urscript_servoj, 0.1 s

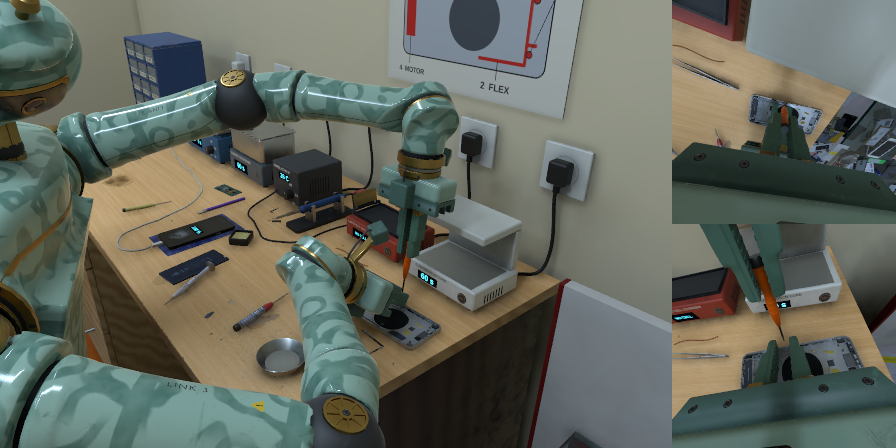R joints 91 19 -87 105 45 -79 -89, 632 40 25, 73 35 -58, 44 -90 1, 16. L joints 125 1 -113 44 -91 109 29, 658 51 103, -12 -6 -99, 44 -90 0, 10. Torso joints 144. Base. Camera 346 -630 529, 24 85 -46, 96 -28 -2
servoj([1.5860, 0.3394, -1.5118, 1.8345, 0.7920, -1.3719, -1.5493]) # right
rq_move(217) # right
servoj([2.1795, 0.0223, -1.9791, 0.7630, -1.5826, 1.9056, 0.5092]) # left
rq_move(233) # left
set_torso([0.144])
set_base([0.000, 0.000, 0.0000])

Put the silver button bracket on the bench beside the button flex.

servoj([1.5843, 0.3377, -1.5126, 1.8297, 0.7876, -1.3671, -1.5506]) # right
rq_move(255) # left
set_base([0.000, 0.000, 0.0003])
